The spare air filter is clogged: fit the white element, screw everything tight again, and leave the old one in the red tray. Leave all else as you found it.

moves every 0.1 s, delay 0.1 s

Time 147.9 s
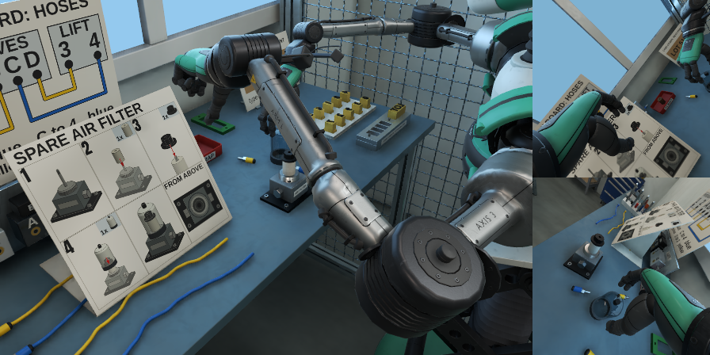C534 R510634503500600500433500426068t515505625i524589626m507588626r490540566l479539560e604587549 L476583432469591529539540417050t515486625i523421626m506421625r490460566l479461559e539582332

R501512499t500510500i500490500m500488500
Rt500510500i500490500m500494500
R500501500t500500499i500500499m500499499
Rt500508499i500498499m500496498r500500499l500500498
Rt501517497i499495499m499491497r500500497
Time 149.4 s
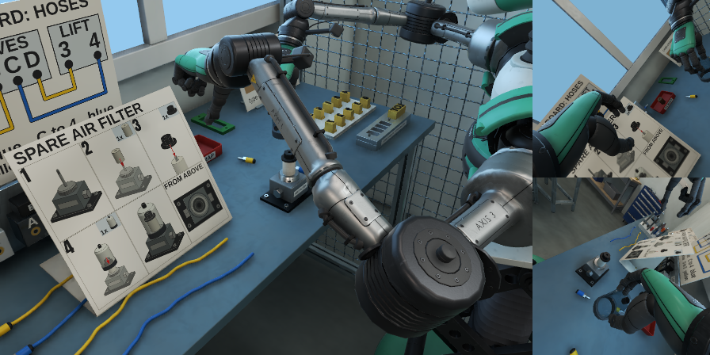C534 R511613498499600500464500407046t516516624i524576625m506577625r490541558l479540553e594579543 L476583433469591529539540417050t515486625i523421626m506421625r490460566l479461559e539582332

R503474455501469500500t500523496r499501498
R504485447500469499500
R504494444500470500500e468494466
R504499444500470500500e469495462
R504507455501470500500e473499463
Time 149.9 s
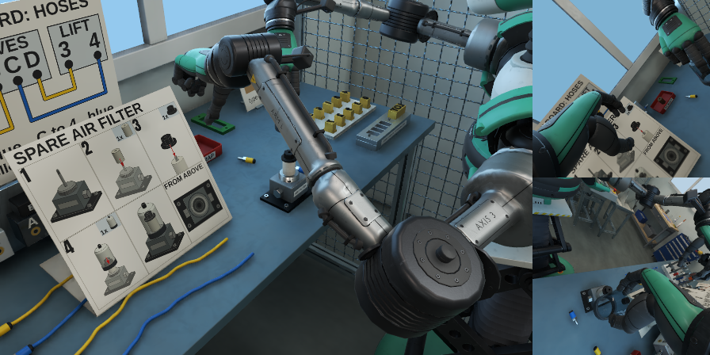C534 R513603474499600499517500401046t515516624i524576625m506577625r490542556l478541552e578576527 L475583432469591529539540417050t515486625i523421626m506421625r490460566l479461559e539583332

R503520472500471500500e479506469
R501531489500472500500
R500534498500474499500
R500531501501477499500
R500524501501482500500
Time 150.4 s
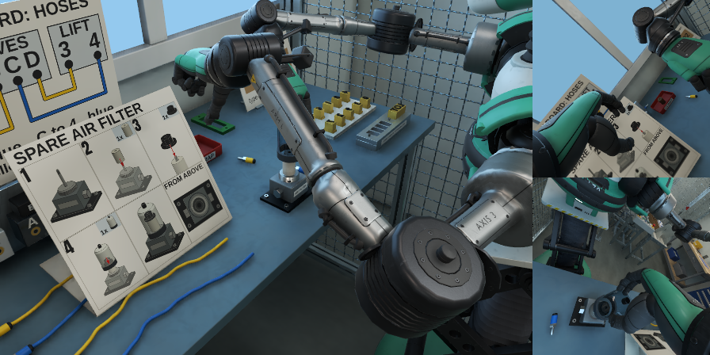C534 R514615464499600499561499421046t515516624i524576625m506577625r490542556l478541552e570581513 L476583433469591529539540417050t515486625i523421626m506421625r490460566l479461559e539582332

R500515500500488500500
R500506500500495500500
hold
hold
hold
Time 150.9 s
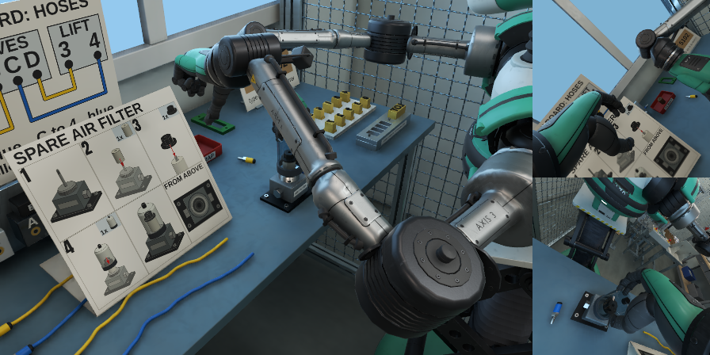C534 R514621464499600499572499430046t515516624i524576625m506577625r490542556l478541552e568582511 L476583432469591529539540417050t515486625i523421626m506421625r490460566l479461559e539582332

R501500500
R501502500499500502500
R501504500498500503500
R501504500
R501504500499500501500
R500504500
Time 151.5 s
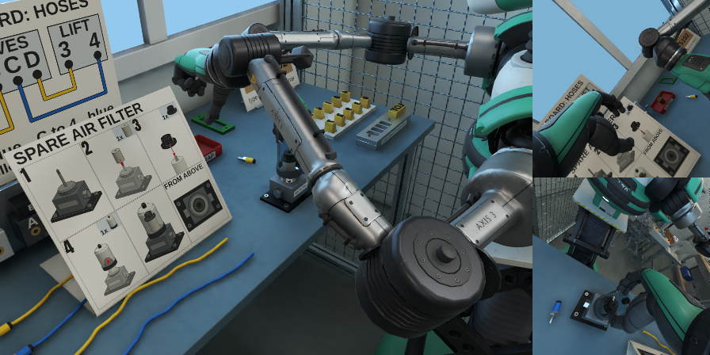C534 R514622464497600497572500430046t515516624i524576625m506577625r490542556l478541552e569584513 L476583433469591529539540417050t515486625i523421626m506421625r490460566l479461559e539582332

R500504500
R500504499
R500504499
R500504500
R500499500t499525495i499492499m500488497r500501500l500501499
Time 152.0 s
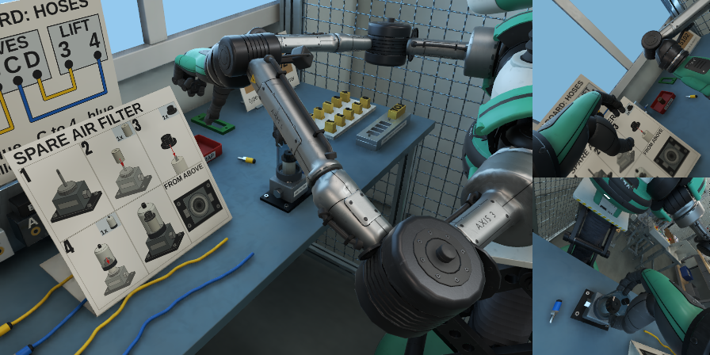C534 R514624464496600496572500430046t515515625i524575625m506576625r490542556l478541552e570585513 L476583433469591529539540417050t515486625i523421626m506421625r490460566l479461559e539582332

hold
hold
hold
hold
hold
R501500499500503500500
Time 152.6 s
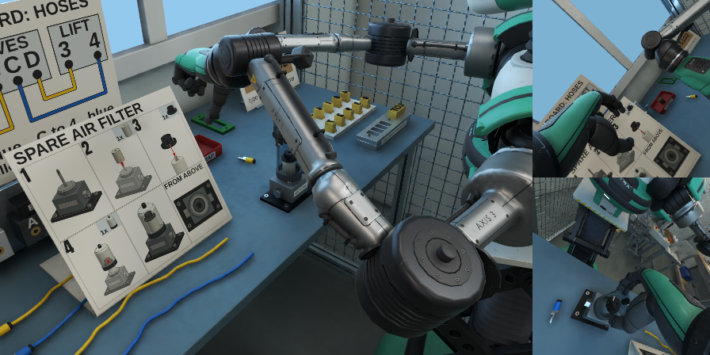C534 R514624464497600496572500430046t515515625i524576625m506576625r490543556l478542551e570585513 L476583432469591529539540417050t515486625i523421626m506421625r490460566l479461559e539582332

R501500498500508501500
R500500498500515501500
R500500498500520500500
R500500498500527500500
R500500498500533501500e519503530
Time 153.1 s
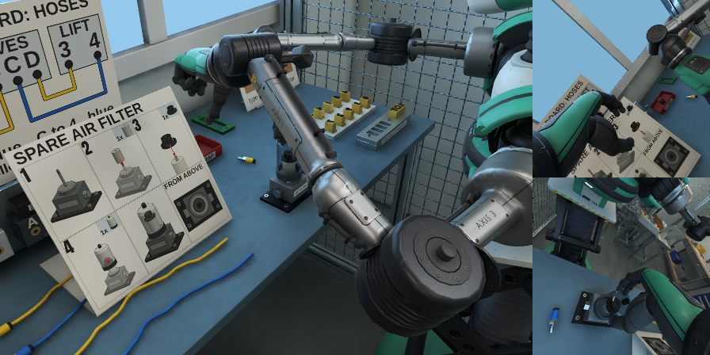C534 R514624464496600498550500413046t514515625i524575625m506576625r490543556l478542551e573587520 L476583433469591529539540417050t515486625i523421626m506421625r490460566l479461559e539582332

R499500498500543501500
R499500499499551501500t501524495e529497537
R499500499499556501500
R498500499499557501500
R498500499499555501500e521481520
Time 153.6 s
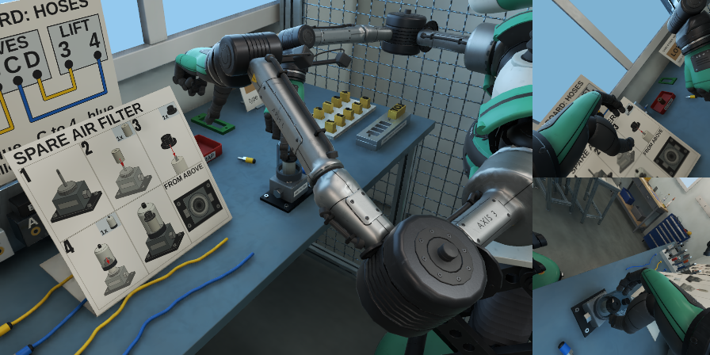C534 R514624464496600503466502406046t514515625i524575625m506576625r490543556l478542551e586584537 L476583432469591529539540417050t515486625i523421626m506421625r490460566l479461559e539582332

R498500500498552501500
R498500500499551501500e506486505
R498499501499552501500
R498499501499554501500
R498499502499556501500
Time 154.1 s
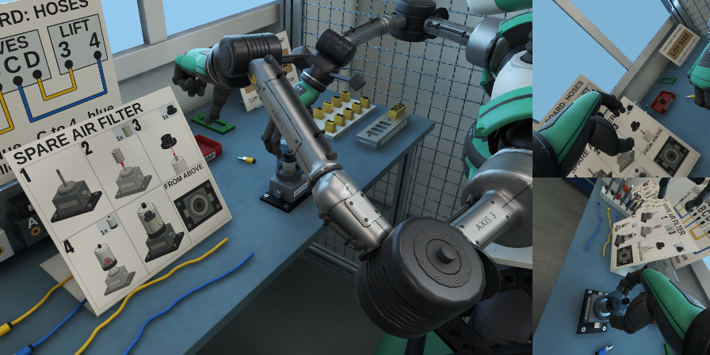C534 R513624464499600505405501469046t514515624i524576625m506577626r490543556l478542551e588577538 L476583432469591529539540417050t515486625i523421626m506421625r490460566l479461559e539583332

R498498502500557501500
R498498503500557501500e472490467
R498498503500557501500e471487460
R499497504500557501500e474488459
R500497503500544501500e482490468
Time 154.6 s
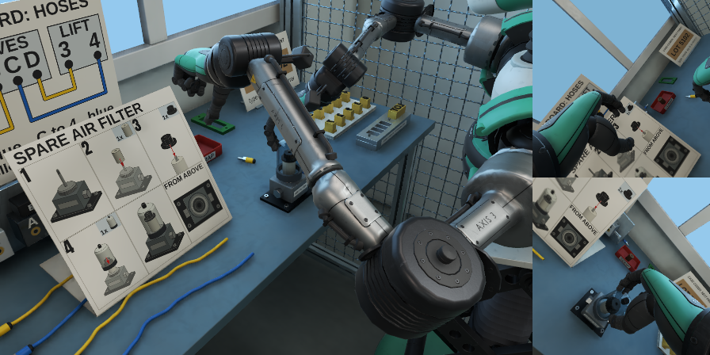C534 R513624464503600503422501562046t515515625i524575625m507576626r490543556l478542551e575572521 L476583432469591529539540417050t515486625i523421626m506421625r490460566l479461559e539582332

R500497503500522500500
R500497503500506500500
hold
hold
R501499501
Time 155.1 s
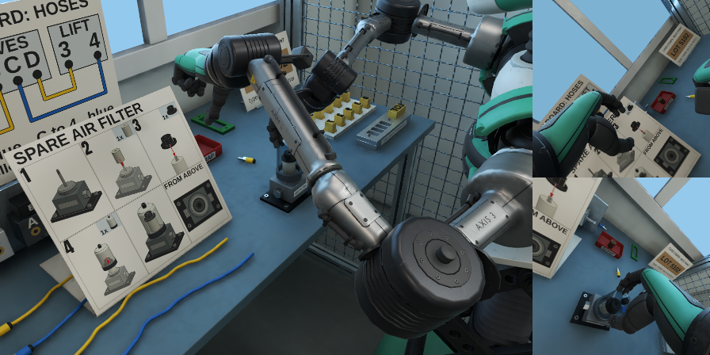C534 R513624464504600503436500576046t515515624i524575625m506576626r490543556l478542551e572571517 L475583432469591529539540417050t515486625i523421626m506421625r490460566l479461559e539582332

hold
R501499501t501525495
hold
R501499500500500500500
hold
hold
R501499501
R501499500
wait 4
R500499501500497500500t501512498i499496499m500494498
R500498502499494500500t500499500i500499500m500499500
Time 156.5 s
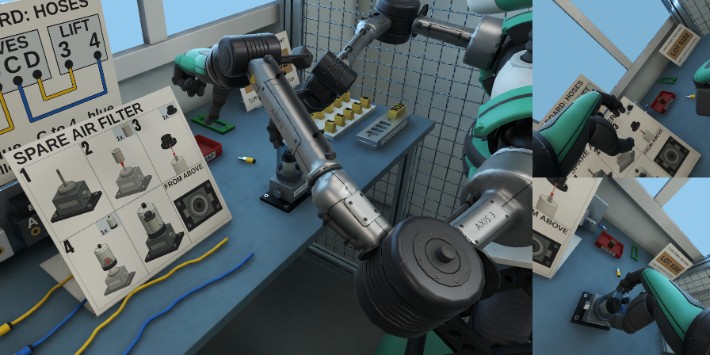C534 R513624464504600503435500576046t515515624i524576625m506576626r490543556l478542551e572571517 L475583432469591529539540417050t515486625i523421626m506421625r490460566l479461559e539582332

R501499502499491501500i500501500m500501500
R501500501499486502500t499499500i500502500m500502500
R502501500498471501500t499499500i500503500m500503500
R502501499498455500500t499498500i500503500m500503500e526503538
R503501500499446500500t498493500i500508500m500509500r500499502l501498503
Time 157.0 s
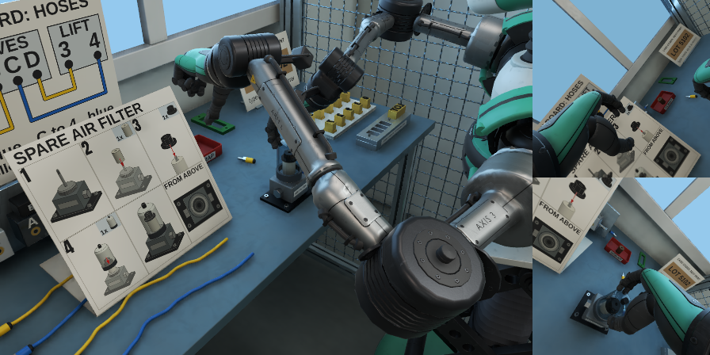C534 R513624464502600502419501559051t516512625i524578625m506578626r490543556l478542551e576571523 L475583432469591529539540417050t515486625i523421626m506421625r490460566l479461559e539582332

R502501500499443501500t499492500i500510501m500510500r500498506l500499503
R502501499499443500500i500509500r500499505l501498506e528512530
R501500499500444500500r500499503l500499503
R500499499500446500500r500500502
R499500500499447500500r500500502l500500502
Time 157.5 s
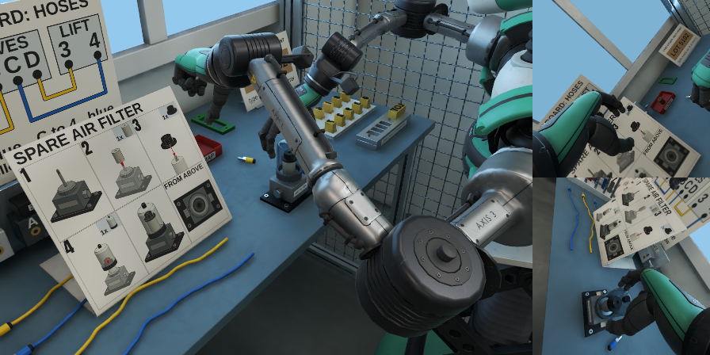C534 R514625464501600502409502460070t515504625i524589625m506589626r490541562l478540556e590577540 L476583432469591529539540417050t515486625i523421626m506421625r490460566l479461559e539582332

R499500501499448500500t500501500r500500502
R499500500499447500500r500500502
R500499499500446499500r500500502l501500502
R500500499500445499500
R500500499500444499500e468505464
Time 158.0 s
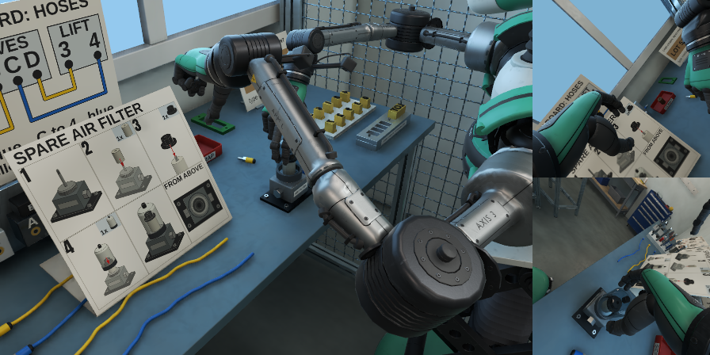C534 R513625464500600501477501403070t515504625i524589625m506589626r490541565l478540559e583587533 L476583433469591529539540417050t515486625i523421626m506421625r490460566l479461559e539582332

R499500499501444499500i500498500m500499500r500499501
R500499499501455499500t500506500i500493500m500493500
R500499499500471499500t500511500i500487500m500488500
Rt500511500i500487500m500488500l500499500
R501499500501500500500t500510500i500489500
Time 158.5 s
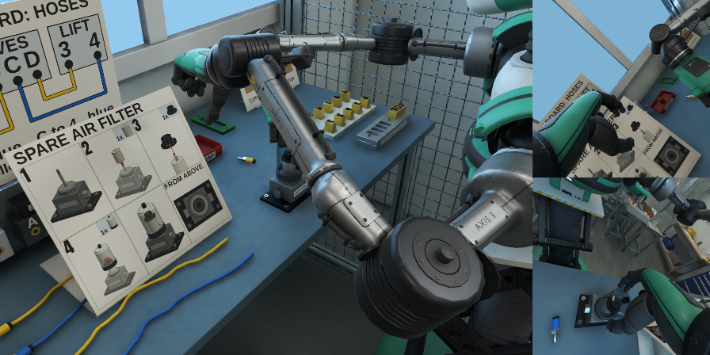C534 R513625464500600499549499413054t515511625i524580625m506581626r490540566l479540559e572587518 L475583432469591529539540417050t515486625i523421626m506421625r490460566l479461559e539582332

R501500501501520501500t500499500i500499500m500494499e511499519
R500500501500541501500t501504500i500498500m500497499
R501500501499556501500t503514498i499494499m500494498r500500497l501501498
R501500501498560501500t503523496i499489498m500490497e536494543
R501499501498559501500m500489497r500500497l501501497
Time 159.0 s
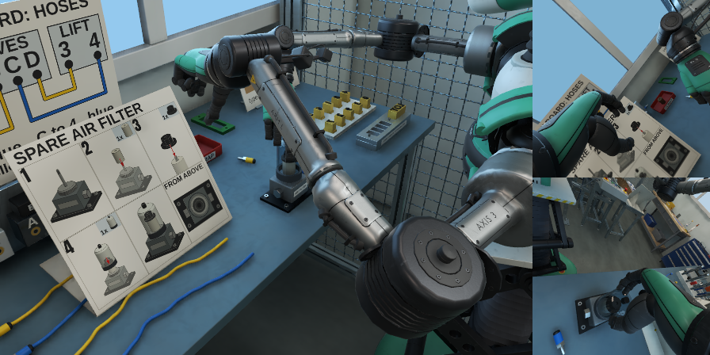C534 R513625464500600501494501400047t514515625i524577625m506576625r490540565l479539558e583586534 L476583432469591529539540417050t515486625i523421626m506421625r490460566l479461559e539582332

R502499500498556501500t503523495i498486497m500486496r500500497
R502499499498553501500l500500498
R502499499498551501500t504523496r500500497l500500498
R502499499499551501500r500500497l500500498
R502498499499553501500
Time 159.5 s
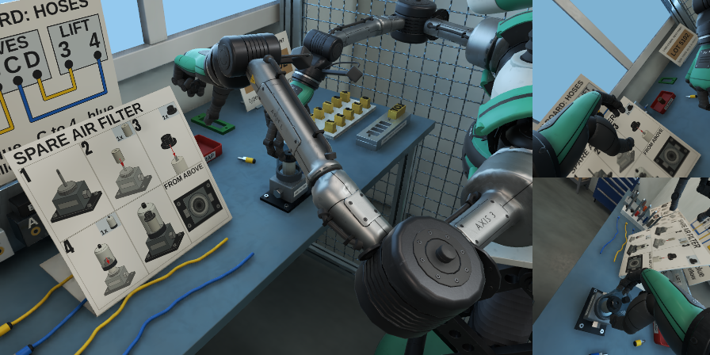C534 R513625464501600500416501446046t513516624i524576625m507576625r490540560l479540555e590577540 L475583432469591529539540417050t515486625i523421626m506421625r490460566l479461559e539582332

R501498499499555501500r500501497l500501498
R501499499499558501500
R501498499500560501500e469489465
R500498499500561501500r500501499l500501498
R500498499500558501500e469494455
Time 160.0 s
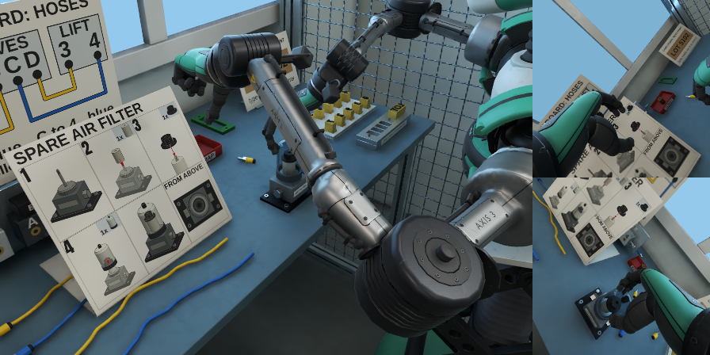C534 R513625465501600499408501540046t515516624i524577625m507576625r490541557l478541552e578572527 L475583433469591529539540417050t515486625i523421626m506421625r490460566l479461559e539582332

R500498498501540502500
Rt504524495i499486498m499487497r500501499
R500498499501504501500
hold
hold
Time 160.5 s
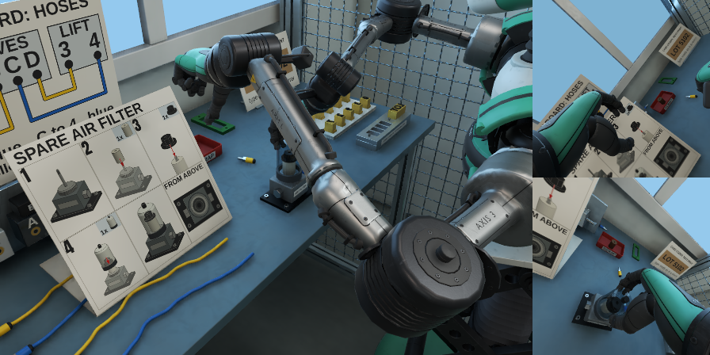C534 R513625464501600500436500577046t514515624i524576626m506576626r490542556l478542551e573572518 L476583433469591529539540417050t515486625i523421626m506421625r490460566l479461559e539582332

R500499499500497500500t502513498i499492499m500493498
R500499499500494500500t500501500i500499500m500499500
R500499499500491501500t500499500i500501500m500501500
R500499499500486501500t499499500i500502500m500502500
R501499499500471500500t500498500i500502500m500502500
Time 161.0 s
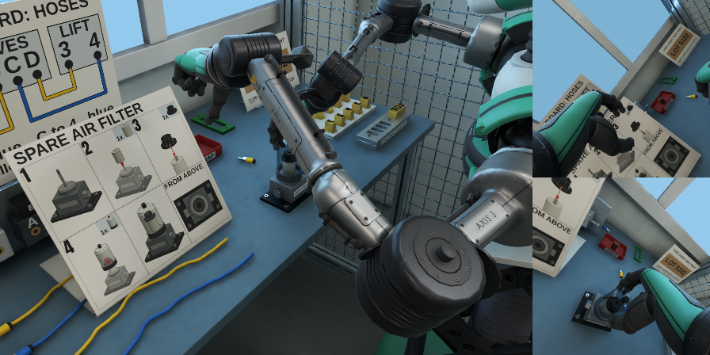C534 R513625464500600500429500570049t514514625i524578626m506577626r490542556l478542551e575572521 L476583433469591529539540417050t515486625i523421626m506421625r490460566l479461559e539582332

R501499499501455499500t500498500i500502500m500502500
R501500500501446499500t500493500i500507500m501508500r500498502l500499501e529504537
R501500501500445500500t501491500i500511500m501513499r500498506l501498505
R501499501500445500500t501493500i500509500m501509499l500499504
R501500500500445500500m500504499l500499503
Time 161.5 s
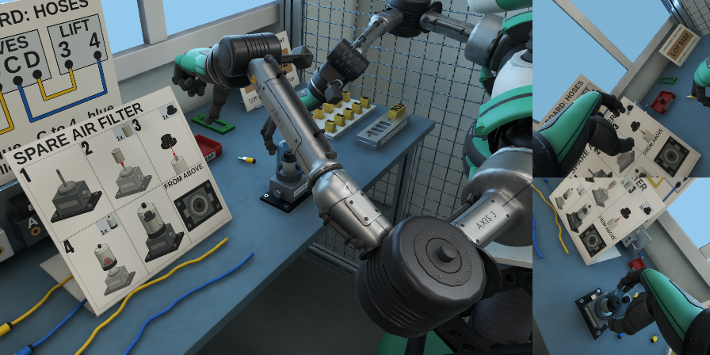C534 R513625464501600501400501497067t515506625i524588626m506588626r490540560l478540554e587575537 L476583432469591529539540417050t515486625i523421626m506421625r490460566l479461559e539582332

R500500500500447500500r500500502l500500502
R499500501499449499500r500500502
R499500501500449499500r500500502
R500500500500448499500i500499500r500500502l500500502
R500500500500447499500r500500502
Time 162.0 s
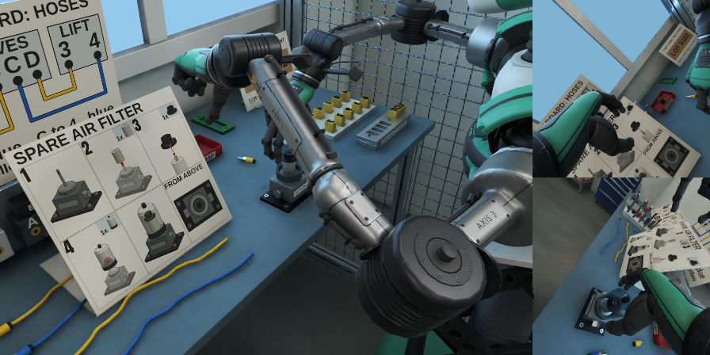C534 R513625464500600501442501419071t515504625i524590626m506590625r490540564l478540556e588583539 L476583432469591529539540417050t515486625i523421626m506421625r490460566l479461559e539582332

R500500500500445499500r500500502e474512474
R500500499500444499500l501500501
R500500499501445499500i500501500m500499500l501499502
R500500499501456499500t500506500i500495500m500493500
R500499499501471499500t500511500i500490500m500488500
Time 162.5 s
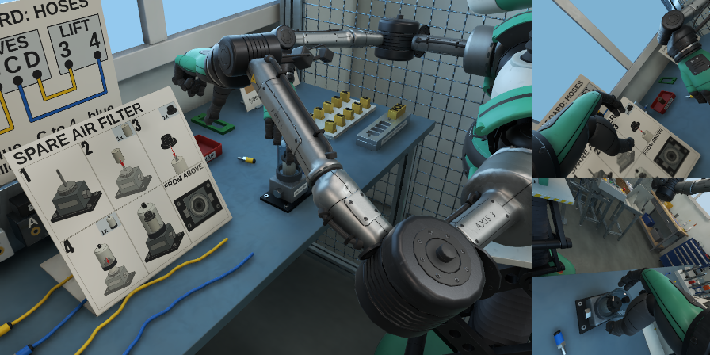C534 R513625464499600500531500405070t515504625i524589626m506589625r490540566l479539559e574587522 L475583433469591529539540417050t515486625i523421626m506421625r490460566l479461559e539582332

Rt500511500m500488500
R501500501501500500500t500510500i500490500m500489500e500496500
R501501501500520500500t500504500i500495500m500495500e512499519
R501500501500541500500t500497500i500494500m500501500
R501500501499555501500t501505499i499497499m500497499l500500499
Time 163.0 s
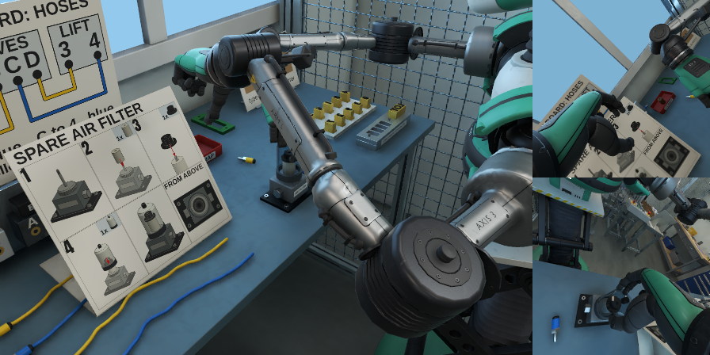C534 R513625464500600500531500405049t514513625i524577626m506577626r490540566l479539560e576586526 L475583432469591529539540417050t515486625i523421626m506421625r490460566l479461559e539582332

R501500502499560501500t502515498i499493499m500492498r500500497l500500498e535493542
R500500501498558501500t502524496i498489498m500488497l501500497
R500499500498555501500i498487498m500488497r500500497
R501499500498553501500t502520497r500500497l501501497
R501499500498551501500r500500497
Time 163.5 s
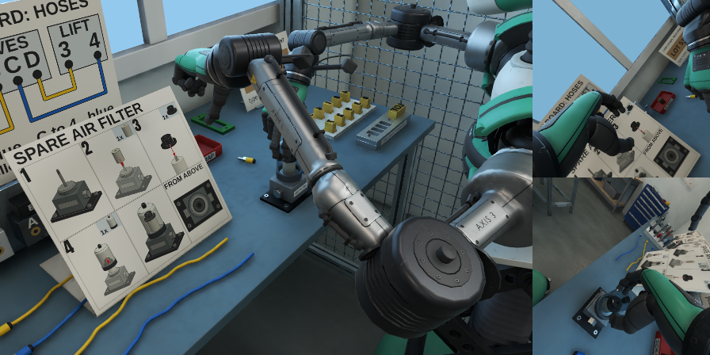C534 R513625464501600501439501421046t514516624i524577626m506577625r491540563l479539557e589580540 L476583432469591529539540417050t515486625i523421626m506421625r490460566l479461559e539582332

R501499500499550501500r500500497l500500498
R501499500499552501500r500500497l500500498
R501499500500556501500
R501499500500558501500r499501497l500501498
R500499500500559501500e469489464
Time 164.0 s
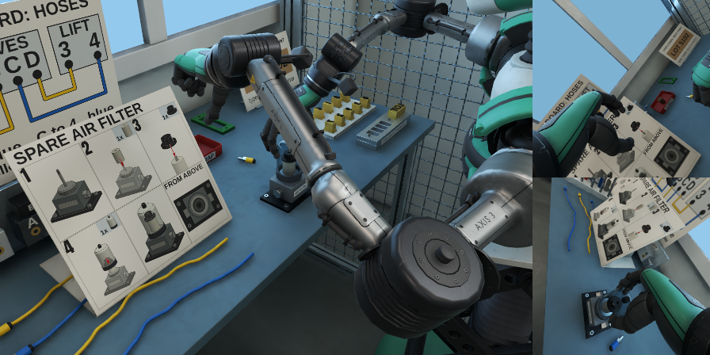C534 R513625464501600500400501501046t514516624i524577626m506577625r491540559l479540553e584573534 L475583432469591529539540417050t515486625i523421626m506421625r490460566l479461559e539582332

R500499500500560502500
R500498500500558502500t502520496r500501499l500501499e470496457
R501498500501540501500
hold
Rr500502499l500501499
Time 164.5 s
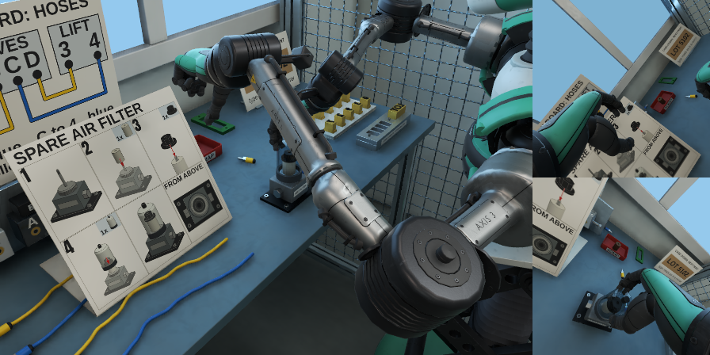C534 R513625464501600500435501576046t514515624i524576626m506577625r490541557l478541552e573572519 L475583432469591529539540417050t515486625i523421626m506421625r490460566l479461559e539582332

hold
hold
R501499500500498500500t501512499i499493499m500494499
R501499500500494500500t500501500i500499500m500499500r500499500
R501498500500491501500t500499500i500501500m500501500
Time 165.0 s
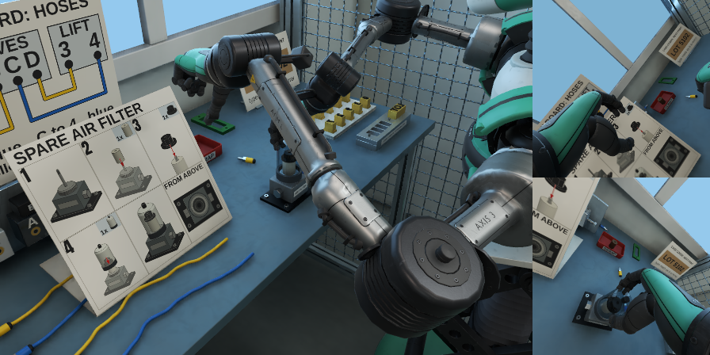C534 R513625464501600500434501575047t515515624i524577626m506577626r490543556l478542551e574572520 L475583432469591529539540417050t515486625i523421626m506421625r490460566l479461559e539582332

R500499500500486501500t499499500i500501500m500502500
R500499500501472500500t499498500i500502500m500502500e514496520
R501500499501456499500t499498500i500502500m500503500
R502500500501447500500t500493500i500509500m500508500r500499504l500499501
R502500500500445500500t500491500i500511500m500510500r500499503l501497503
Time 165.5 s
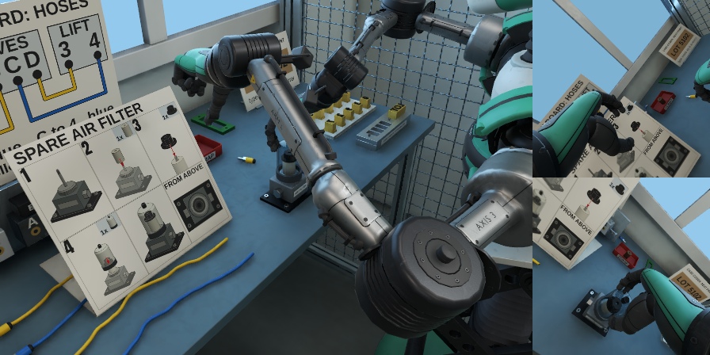C534 R513625464501600501407501536053t514512624i524580626m506580626r490542556l478542551e582572531 L475583432469591529539540417050t515486625i523421626m506421625r490460566l479461559e539582332

R501500501500445500500t501493500i500508500r500499507l501498506e527511529
R500500500500445499500l500499504
R500500500500447500500r500499504l500500503
R499499500499449500500r500500502l500500502
R499500501499450499500r500500502
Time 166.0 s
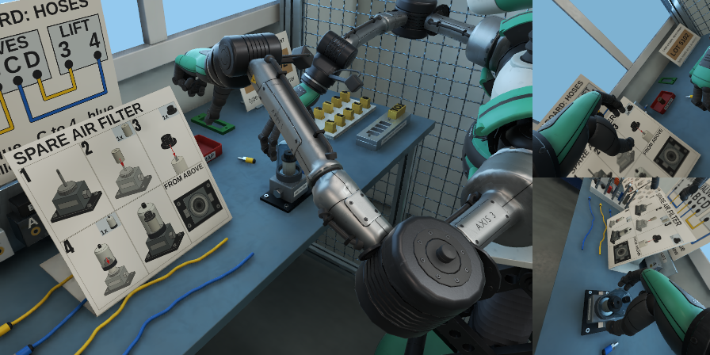C534 R514625464500600501416501445071t515504624i524589626m506590626r490540564l478540556e590579541 L476583432469591529539540417050t515486625i523421626m506421625r490460566l479461559e539582332

R499500501500449499500l500500502
R500501500500447499500r500500502
R500500499500446499500e475513475
R500500499500445499500l501500501
R500500499501446499500t500501500i500502500m500499500
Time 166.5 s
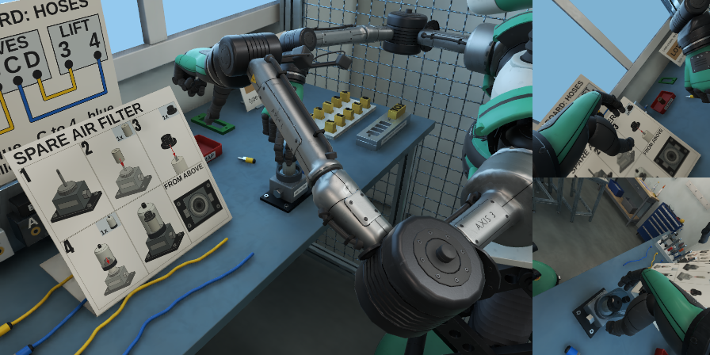C534 R513625464500600501492500400071t515504624i524589626m506590626r490540566l478540559e580586531 L476583433469591529539540417050t515486625i523421626m506421625r490460566l479461559e539582332

R500500499501456499500t500506500i500497500m500493500
R500500499501471499500t500512500i500491500m500488500
Rt500511500m500488500
R501500501500500500500t500511500i500491500m500489500
R501499501500520500500t500503500i500490499m500494499e512498519
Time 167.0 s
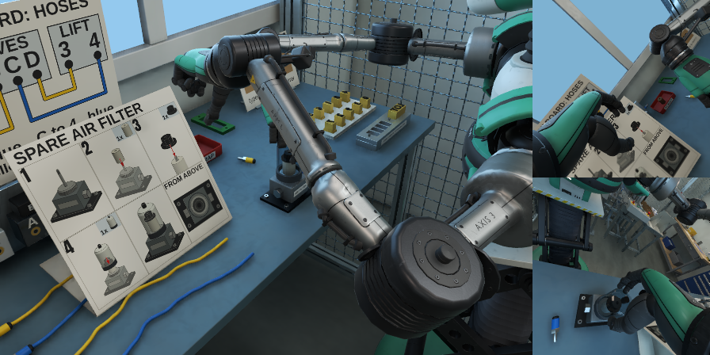C534 R513625464500600500544500410051t515514625i524581626m506578626r490540566l479539559e573587520 L475583432469591529539540417050t515486625i523421626m506421625r490460566l479461559e539582332

R501500501500541501500t500504499i499499499m500497498r500500499
R501500501500555501500t502513498i499498499m500493497r500500497l500500498
R501499501499559501500t503522496i498494499m500489497e534492539
R501499500498557501500i499492499r500500497l500500497
R501499500498554501500t503522496i499488499m500485497r500500497
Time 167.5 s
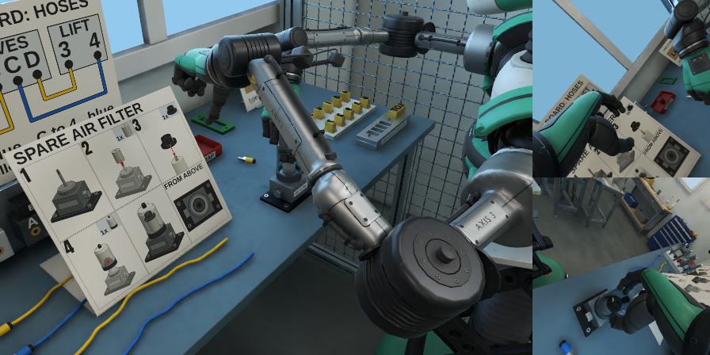C534 R513625464500600502479502402047t514516624i524579625m506578625r490540564l479540558e583586534 L476583433469591529539540417050t515486625i523421626m506421625r490460566l479461559e539582332

R502498499498552501500m499484496l501500498e517475513
R502498499498550501500r500500497l501501498e509480506
R502499499499550501500t503522496i499489498r500500497l500501498e499490498
R501499499499553501500
R501498499499557501500r499501497l500500498
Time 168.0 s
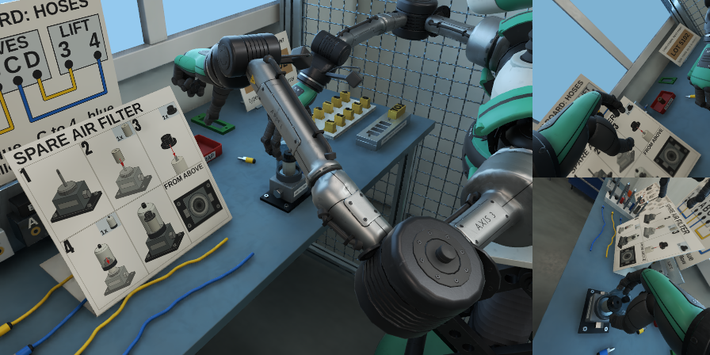C534 R513626464501600500407501464046t514517624i524578626m505577626r491540560l479540554e589577539 L475583432469591529539540417050t515486625i523421626m506421625r490460566l479461559e539582332

R501498499499559502500
R500498499500559501500l500501498e469487464
R500498499500559501500e468484457
R500498499501556501500r500501499l500501498
R500498499501537501500
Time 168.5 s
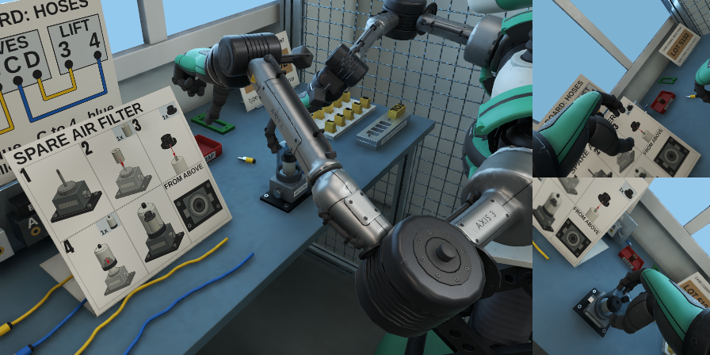C534 R514626464501600499420501560046t515516624i524578625m505577626r490541557l478541552e575572522 L476583433469591529539540417050t515486625i523421626m506421625r490460566l479461559e539582332

R500498499501516501500
R500498500t504523495r500502499
hold
hold
hold
